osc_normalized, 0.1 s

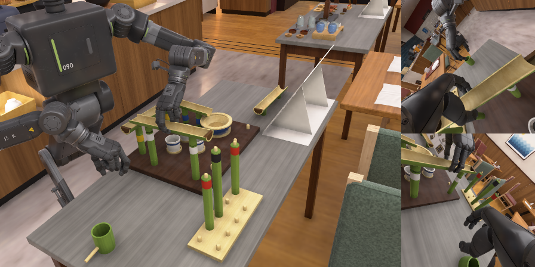R 419 -127 180, 0 0 -100, 65 76 0, 37, tips 15 21 125, 24 72 126, 6 73 125, -10 41 66, -22 39 59. L 398 113 213, 9 3 -100, -27 96 0, 42, tips 15 -17 124, 24 -74 125, 6 -74 126, -10 -43 56, -22 -42 51. Base. Camera 1198 -459 801, -63 55 -54, 69 72 -6

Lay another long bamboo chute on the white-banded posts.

[0.000, 0.000, 0.000, 0.000, 0.000, 0.000, 0.24, 0.000, 0.000, 0.000, 0.000, 0.000, 0.000, 0.000, 0.000, 0.000, 0.000, 0.000, 0.000, 0.000, 0.000, 0.000, 0.000, 0.000, 0.000, 0.000, 0.000, 0.000, 0.43, 0.000, 0.000, 0.000, 0.000, 0.000, 0.000, 0.000, 0.000, 0.000, 0.000, 0.000, 0.000, 0.000, 0.000, 0.000, 0.000, 0.000, 0.000]
